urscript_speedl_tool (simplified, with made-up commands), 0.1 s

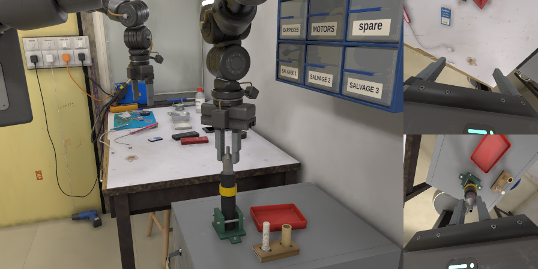R 51 270 712, 0 100 0, 85 1 -52, 26. L -213 222 1170, 0 100 0, 55 0 -83, 110. Base. Camera 460, -1 29 96, 100 3 0

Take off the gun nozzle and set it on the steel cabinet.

right: speedl(in_tool([0.004, 0.003, -0.031, 0.00, 0.00, 0.00]), a=5)
right: rq_move(252)
left: speedl(in_tool([0.000, 0.000, 0.000, 0.00, 0.00, 0.00]), a=5)
left: rq_move(0)
set_base([0.000, 0.000, 0.00])
